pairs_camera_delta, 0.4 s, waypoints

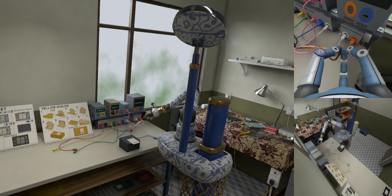R -9 174 2128, -84 34 42, 51 23 83, 0, tips 0 -11 145, 4 2 142, -7 7 145. Base. Camera 818, 9 -96 -26

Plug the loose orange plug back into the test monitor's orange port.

position x=-9 y=-15 z=-4 rotation rx=-6.6 ry=-6.5 rz=+8.9 grip=-1 thumb thumb_x=+0 thumb_y=+9 thumb_z=-4 index index_x=-5 index_y=-2 index_z=-3 middle middle_x=+11 middle_y=-9 middle_z=-8 | base forward=+0 left=+0 turn_left=+0.0
